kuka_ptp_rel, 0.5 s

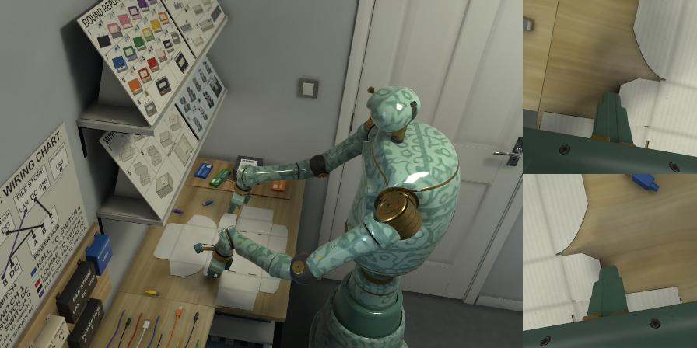R joints 41 11 -31 66 44 -91 52, 597 -195 46, 33 -2 -94, -4 -100 1, 0. L joints 54 15 -56 58 57 -80 56, 611 162 44, 33 1 -94, -4 -100 -2, 0. Torso joints 368. Base. Camera 362 1271 1375, 6 -79 -61, -99 -12 5

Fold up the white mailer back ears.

R: PTP_REL {A1 -0.52, A2 0.96, A3 -0.01, A4 -1.49, A5 -0.38, A6 2.92, A7 -2.04}
R: GRIP(0.4)
L: PTP_REL {A1 -0.55, A2 0.28, A3 0.21, A4 -1.93, A5 -0.64, A6 2.59, A7 -2.38}
